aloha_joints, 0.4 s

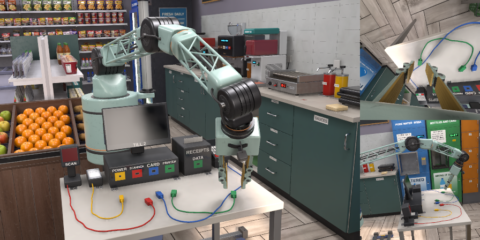R joints -9 75 40 16 90 30, 947 238 74, -45 21 -87, -41 -91 0, 44. Torso joints 251. Base. Camera 1911 -269 543, -92 31 -24, 33 94 -3
[-0.156, 1.304, 0.707, 0.277, 1.578, 0.519, 0.25, 0.251, 0.000, 0.000, 0.000]

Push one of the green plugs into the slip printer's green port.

[-0.168, 1.301, 0.793, 0.279, 1.497, 0.499, 0.19, 0.251, 0.000, 0.000, 0.000]
